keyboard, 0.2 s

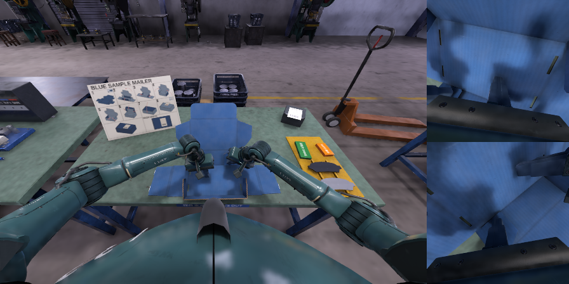R 77 549 402, -40 83 39, -86 -49 15, 0. L -30 570 347, 26 96 1, -96 26 1, 0. Base. Head 0 46. Camera 585, 0 72 70, 100 0 0

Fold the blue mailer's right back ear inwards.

R> d12 r10 s17 k1 j1
